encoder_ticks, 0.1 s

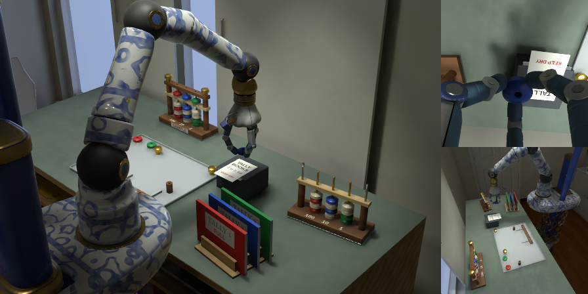R joints -25 35 -32 99 23 53 -84, 534 16 188, 0 1 -100, 38 93 1, 26, tips 0 -17 146, 19 11 146, -21 13 146. Torso joints 571. Base. Camera -578 -988 1029, 62 61 -49, 70 -72 -1
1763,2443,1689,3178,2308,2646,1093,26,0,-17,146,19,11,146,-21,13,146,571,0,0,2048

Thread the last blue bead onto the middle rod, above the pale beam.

1860,2475,1689,3092,2307,2699,1024,12,0,-8,142,7,5,140,-7,4,139,570,0,0,2048
